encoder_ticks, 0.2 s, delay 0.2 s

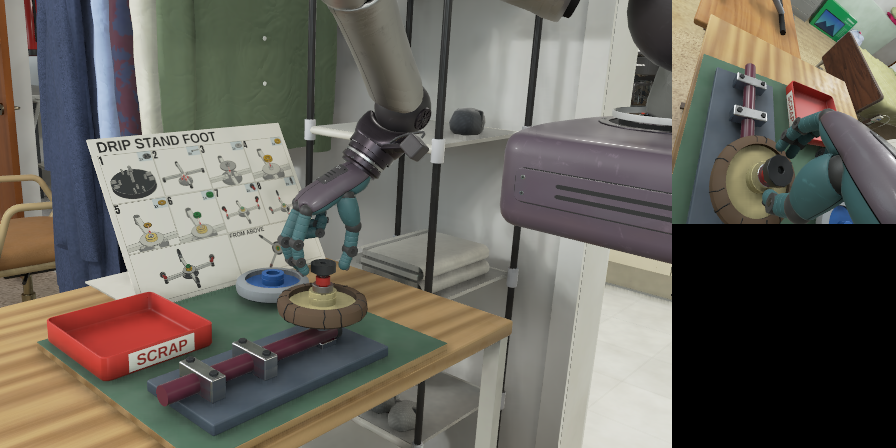R joints -36 75 -54 109 -68 -80 36, 474 60 148, 0 0 -100, 40 92 0, 44, tips 15 17 124, 23 77 125, 6 77 126, -10 40 66, -22 39 60. Torso joints 885. Camera -183 664 447, 70 -66 -26, -68 -73 3
1633,2898,1433,3293,1276,1138,2454,44,15,17,124,23,77,125,6,77,126,-10,40,66,-22,39,60,885

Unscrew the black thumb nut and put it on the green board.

1497,2816,1523,3458,1674,1514,2763,45,15,17,124,24,77,126,6,77,126,-10,40,66,-21,39,60,887
